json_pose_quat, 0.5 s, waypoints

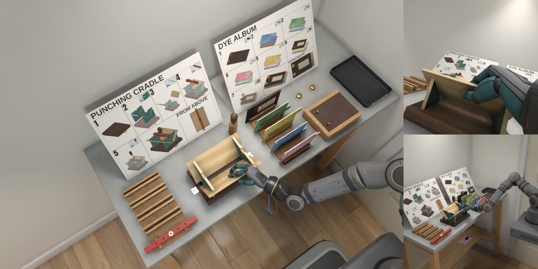R 589 208 79, 56 61 -57, 74 -6 67, 1, tips 13 30 105, 18 43 106, 3 46 106. Base. Camera 318 466 1155, 38 -22 -90, -55 -84 -3
{"arm": {"position": [0.589, 0.208, 0.079], "rotation": [0.030, 0.558, 0.687, 0.465], "gripper": 0.001, "thumb": [0.013, 0.030, 0.105], "index": [0.018, 0.043, 0.106], "middle": [0.003, 0.046, 0.106]}, "base": [0.000, 0.000, 0.000]}

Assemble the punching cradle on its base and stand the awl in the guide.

{"arm": {"position": [0.593, 0.208, 0.074], "rotation": [0.030, 0.558, 0.687, 0.466], "gripper": 0.002, "thumb": [0.013, 0.029, 0.105], "index": [0.018, 0.045, 0.106], "middle": [0.003, 0.047, 0.106]}}
